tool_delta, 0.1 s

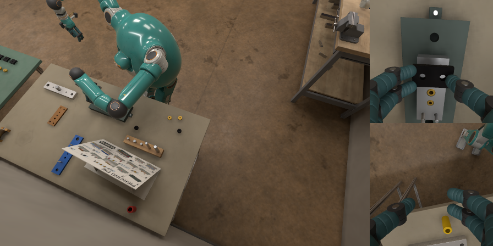R -740 914 1034, 0 100 0, 84 0 -54, 40, tips 0 -29 145, 12 28 146, -12 28 146. L -577 1026 628, 1 100 -1, 38 0 93, 36, tips 0 27 145, 12 -27 146, -12 -27 147. Base. Camera 1983, -2 92 40, 100 2 0

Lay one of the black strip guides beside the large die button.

R500500500500500500501t500500500i500500500m500500500 L500500505500500500485t500474489i500521493m500522493 B500500500
